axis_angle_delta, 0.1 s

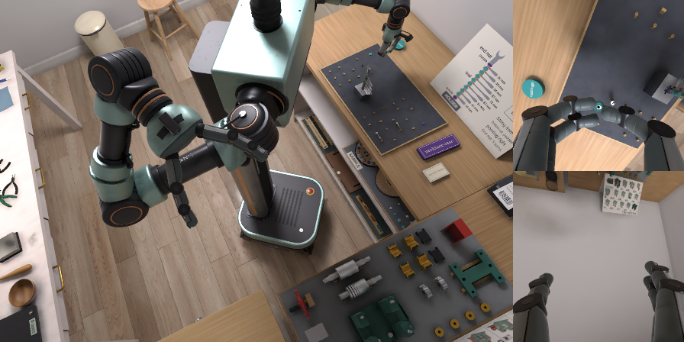R 102 -429 1647, 79 -46 -39, 52 85 5, 126, tips 0 -75 146, 12 74 147, -12 74 147. L 372 537 958, 0 1 -100, -45 -89 -1, 4, tips 0 12 129, 12 -12 131, -12 -7 130. Base. Camera 262 -595 2130, -22 37 -90, 96 26 -12

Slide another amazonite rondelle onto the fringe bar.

right position: 0.0 0.0 0.0; rotation: 0.65 -0.07 0.76 0.1
left position: -1.5 -3.3 2.4; rotation: -0.16 0.03 0.99 4.6; gripper: 0.2; thumb: 0.0 -0.1 -0.1; index: 0.0 0.3 -0.1; middle: 0.0 0.0 0.0
base: 0.0 0.0 0.0
